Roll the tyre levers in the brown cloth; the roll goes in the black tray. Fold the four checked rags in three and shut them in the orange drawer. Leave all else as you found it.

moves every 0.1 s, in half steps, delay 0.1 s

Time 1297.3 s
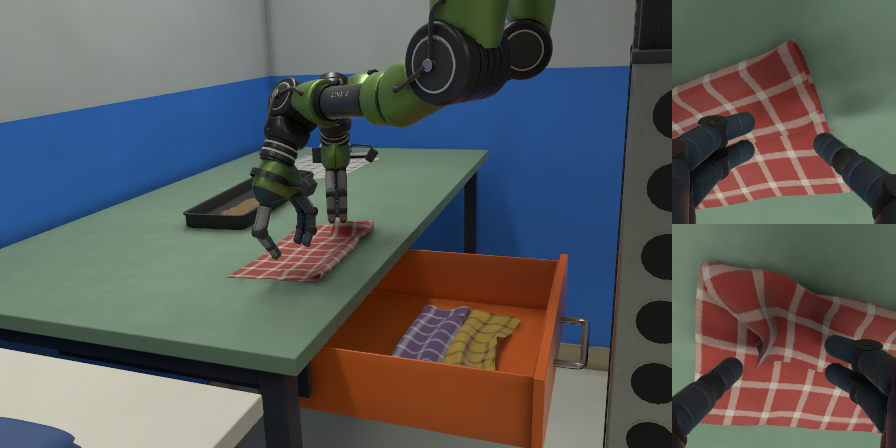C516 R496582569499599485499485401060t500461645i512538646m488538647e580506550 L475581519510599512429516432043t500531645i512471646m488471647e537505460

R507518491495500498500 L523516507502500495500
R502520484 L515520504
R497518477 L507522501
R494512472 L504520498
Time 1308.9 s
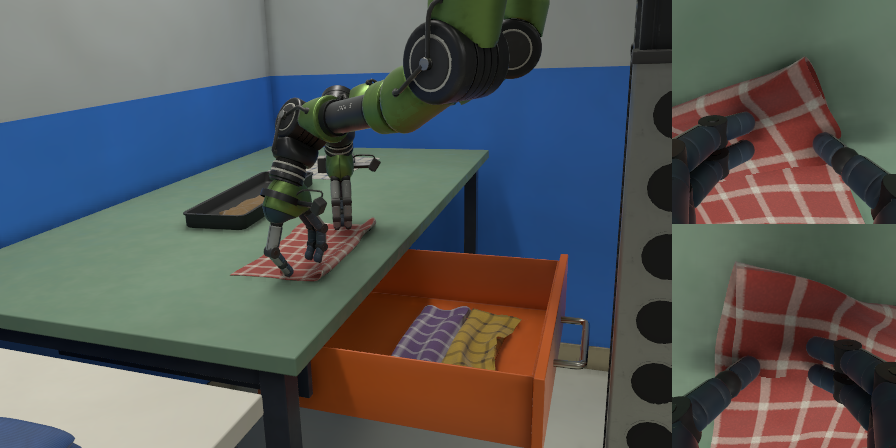C516 R498589580500598479500479402034t500474645i512525647m488525647e578506552 L478589520513598513429518432042t500530645i512471646m488471647e536505461

hold
hold
R505498502t500490502i500501500m500501500 L499494498t500499500i500503500m500503500
R503490501t500489502 L497486499t500497500i500502500m500502500
R499476503502500499500i500501500 L488472498499500503500t500490498i500507499m500507499
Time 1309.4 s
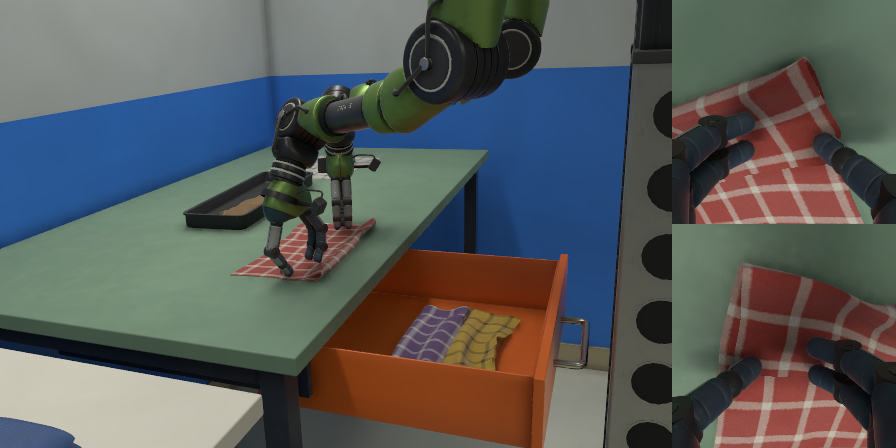C516 R498589580500598480500480402034t500474646i512525647m488525647e578506552 L478589520513598513429518432042t500530645i512471646m488471647e536505461

R492464501505500502500 L478462501498500505500t500497500i500502500m500502500
R482460504511500504500t500501499 L466460502498500510500t500492498i500507499m500507499
R477464503514502507500t500506499 L454466505497500512500t500503501i500499501m500498501
R471470504516502506500t500507499 L448472505496500515500
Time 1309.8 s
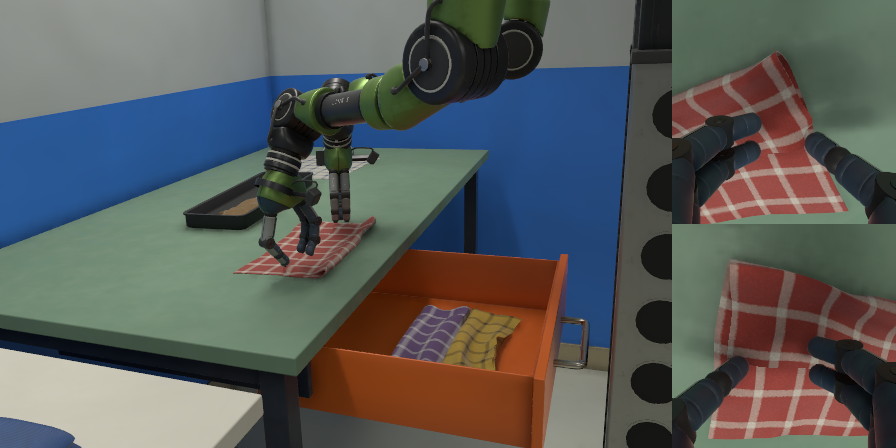C516 R497585581499598482500482402043t500465647i512526647m488526647e578506552 L475584520511599512429516432030t500524645i512476646m488476646e536505461

R471476504516502506500 L446478506496500515500
R476480504513500505500t500503499 L456482504497500512500
R484486503511500504500 L469488503498500510500i500499500
R492492501 L483492501
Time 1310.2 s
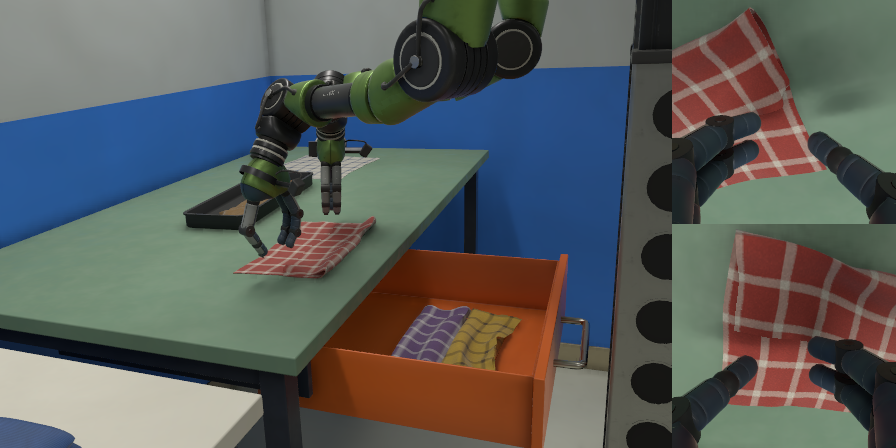C516 R492581582496599491499490400037t500472646i512526647m488526647e577506552 L466580521503599510428509431035t500526646i512475647m488474647e533504464

hold
hold
hold
R496502502 L498502501
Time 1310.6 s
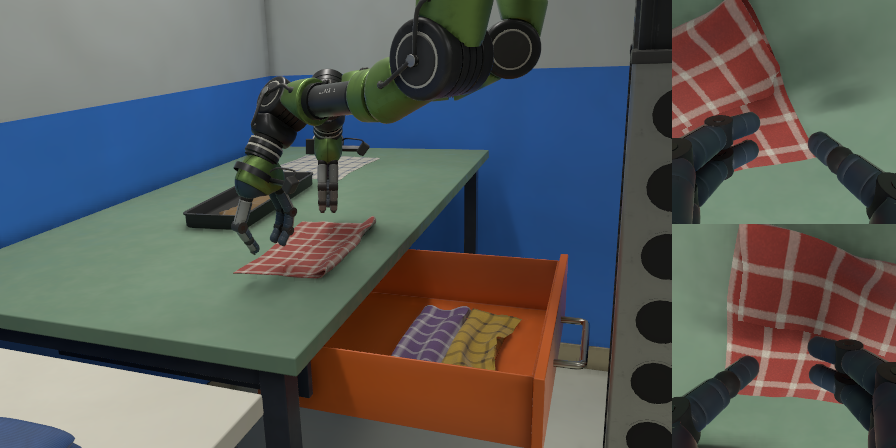C516 R491580582495600493500493400036t500473645i512526647m488526647e577505552 L464579521501600509428507431035t500527646i512474647m488474647e532504465

R490504507502498499500 L493506505498500501500
R480510513504496498500 L486512513496500502500
R471518519505492496500 L480516520494498501500
R463522525507490495500 L476520526492498501500
